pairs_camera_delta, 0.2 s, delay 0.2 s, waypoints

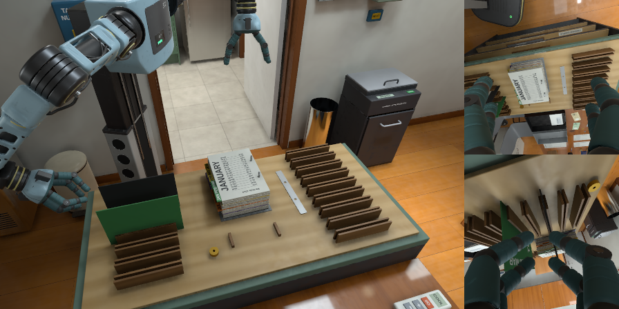R -413 115 823, 72 37 59, -10 -78 62, 17, tips 19 -16 131, 19 16 131, -19 16 131, -19 -16 131. L 47 -306 969, 3 89 46, 100 -5 4, 112, tips 19 66 131, 19 -66 131, -19 -66 131, -19 66 131. Base. Camera 768, -2 -76 -65

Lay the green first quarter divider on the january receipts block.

R: position x=+48 y=+24 z=-58 rotation rx=-10.9 ry=-6.7 rz=-6.2 grip=+1 thumb thumb_x=+0 thumb_y=-1 thumb_z=-1 index index_x=+0 index_y=+0 index_z=+0 middle middle_x=+0 middle_y=+0 middle_z=+0 ring ring_x=+0 ring_y=-1 ring_z=+0 | L: position x=+1 y=+0 z=+0 rotation rx=+0.1 ry=+0.3 rz=+0.0 | base forward=+0 left=+0 turn_left=+0.0
